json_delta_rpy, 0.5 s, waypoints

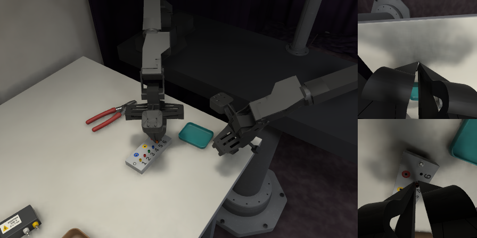R 472 -164 836, 17 12 -98, -60 80 0, 5. L 373 7 815, -9 -31 -95, 95 -30 0, 3. Camera 846 181 1433, -57 -41 -71, -58 82 -1

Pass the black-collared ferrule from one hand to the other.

{"right": {"position": {"x": 0.5, "y": 0.4, "z": -3.8}, "grip": 0.00}, "left": {"position": {"x": 0.0, "y": 0.1, "z": 0.0}, "grip": 0.00}}
